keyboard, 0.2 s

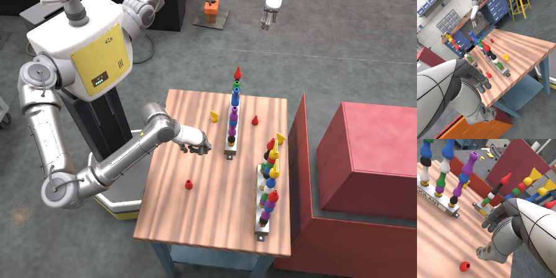R -53 985 608, 0 100 0, 100 0 -2, 42, tips 14 21 134, 25 80 136, 7 79 135, -11 43 71. L 255 899 1206, 0 100 0, 28 0 96, 42, tips 14 -21 134, 26 -80 135, 6 -80 135, -11 -43 71. Base. Camera 1196, 0 83 55, 100 0 0

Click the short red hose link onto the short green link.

R> a14 f39 s22 x1 L> x1
